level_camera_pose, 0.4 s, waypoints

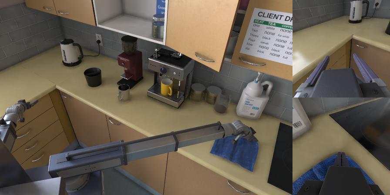R 654 971 751, 70 69 19, 26 0 -97, 1. L -814 915 1036, -18 46 87, 98 0 20, 80. Camera 1906, 0 65 76, 100 0 0
R664743438570569519526500403001 L297729509482546587598500520080

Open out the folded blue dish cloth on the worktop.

R664743438570569519526500403030
